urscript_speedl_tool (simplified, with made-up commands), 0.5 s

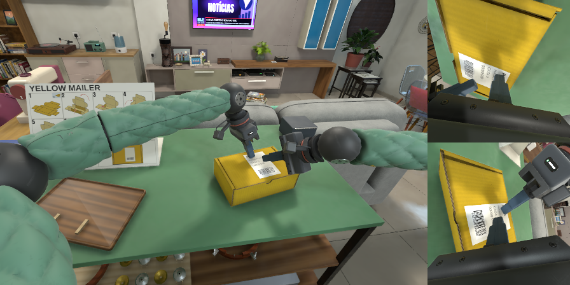R 182 394 492, -59 62 52, -23 -74 63, 0. L 138 410 532, 39 92 -6, -34 20 92, 0. Camera 498, 2 57 82, 100 -3 0

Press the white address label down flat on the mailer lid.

right: speedl(in_tool([-0.010, -0.021, 0.020, 0.00, 0.00, 0.00]), a=5)
right: rq_move(255)
left: speedl(in_tool([-0.001, 0.000, 0.001, 0.00, 0.00, 0.00]), a=5)
left: rq_move(255)
